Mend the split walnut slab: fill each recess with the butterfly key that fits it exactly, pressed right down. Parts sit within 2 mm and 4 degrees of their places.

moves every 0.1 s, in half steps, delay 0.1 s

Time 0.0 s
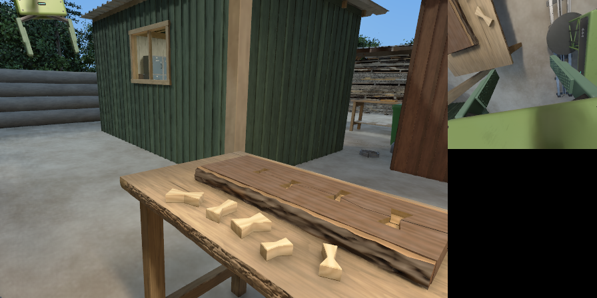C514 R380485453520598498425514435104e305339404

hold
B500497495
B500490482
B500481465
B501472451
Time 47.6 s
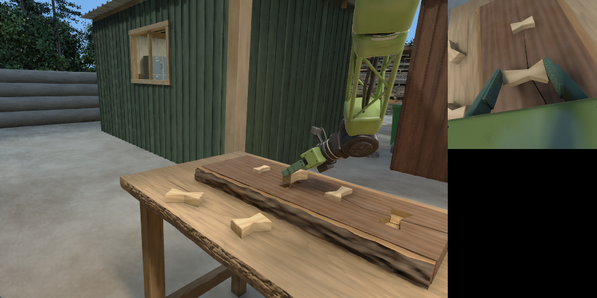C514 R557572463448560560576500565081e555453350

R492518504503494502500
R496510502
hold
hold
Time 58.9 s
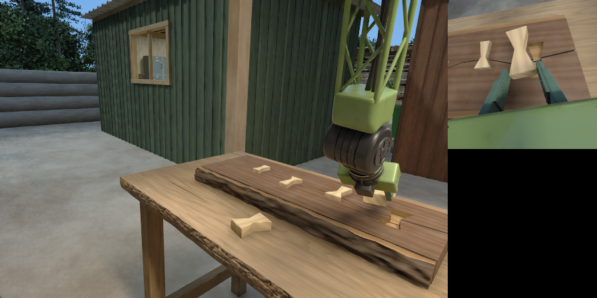C514 R601568403557561555571496430051e550422336

R526538480509510502500
R512530489
R502516497
hold
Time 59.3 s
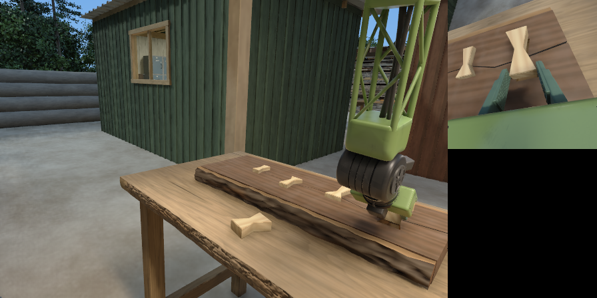C514 R605576400560559555567501426051e554428338

hold
hold
hold
R500500497
hold
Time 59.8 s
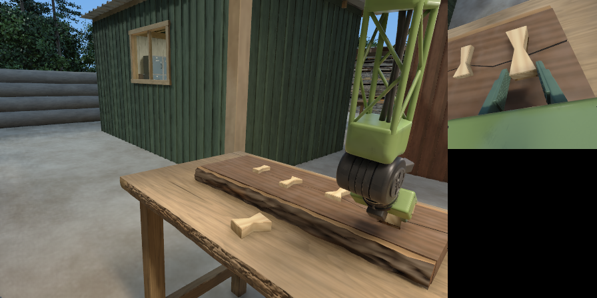C514 R605576400560559555567501426051e554428338

R500502497
R500504497
R500508500
R500508500
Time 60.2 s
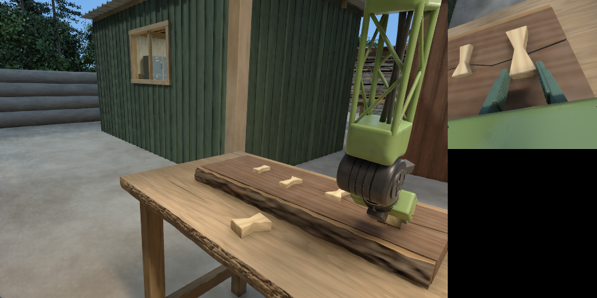C514 R605577399560559555567501426051e554428338

R500510500
R500510500
R500510500
R500510500
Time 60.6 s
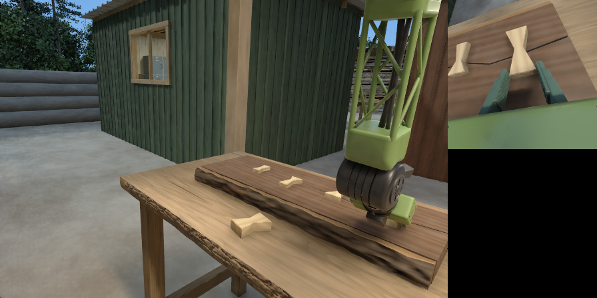C514 R605580399560559555567501426051e555430339

R500510500
R500510500
hold
R500500500
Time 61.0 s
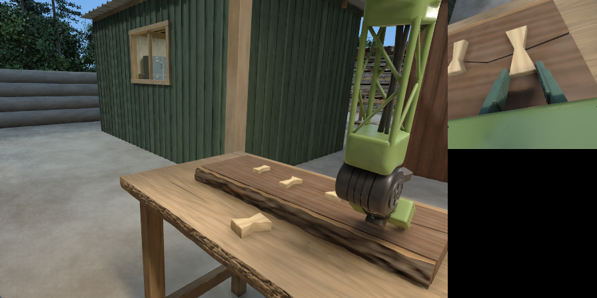C514 R605581399560559555567500426051e555432340

hold
hold
R500500500500500500511
hold
hold
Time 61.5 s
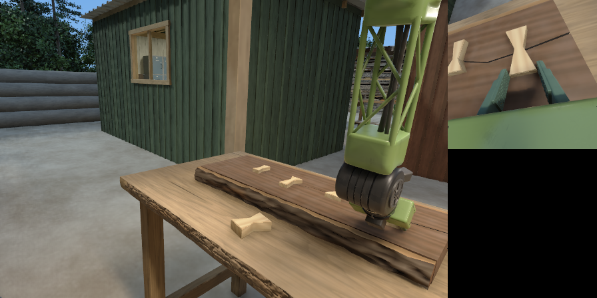C514 R605581399560559554567501426062e555432340

hold
R500492500
R498478499
R494456495
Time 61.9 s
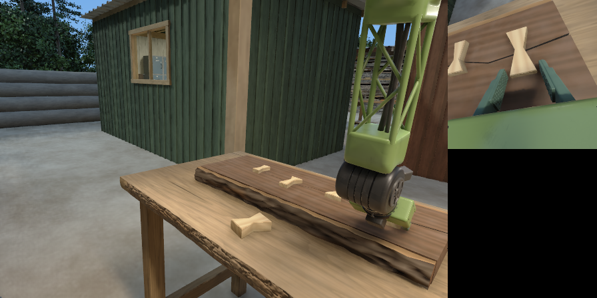C514 R605580399560559555567501426062e555431339

R489432488
R484426485
R482434484
R483452486
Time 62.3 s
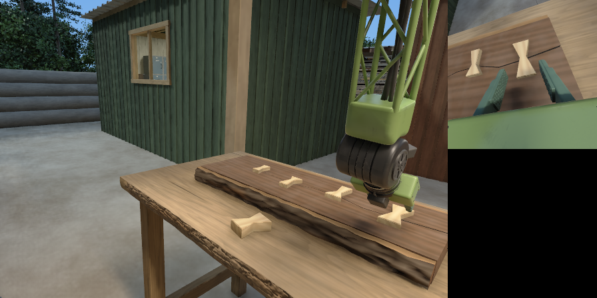C514 R602566396560559555567501426062e551419334

R487470490
R492484494
hold
hold
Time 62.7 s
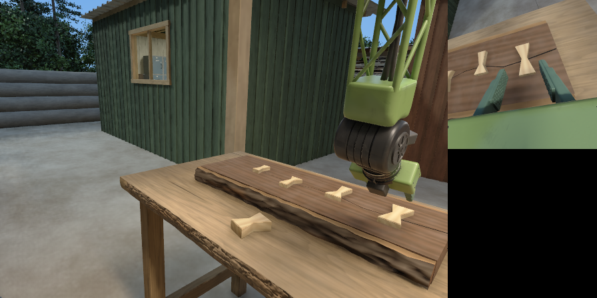C514 R600560394560559555567501426062e548412330

hold
hold
hold
hold
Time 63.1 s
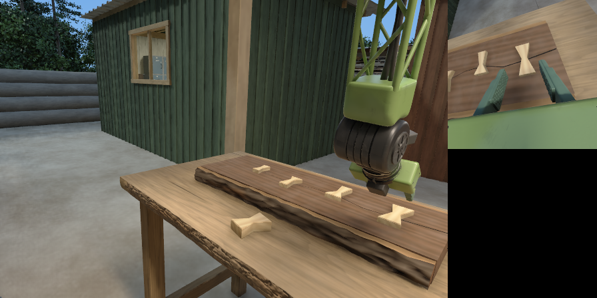C514 R600560394560559555567501426062e548412330

hold
hold
hold
hold
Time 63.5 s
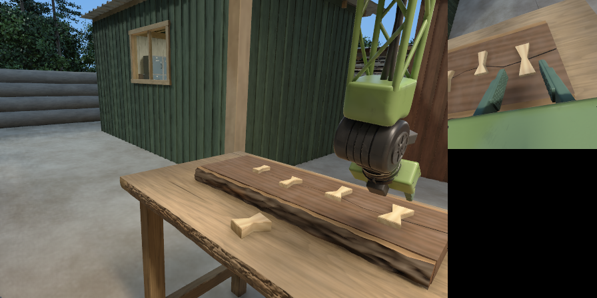C514 R600560394560559555567501426062e548412330

done
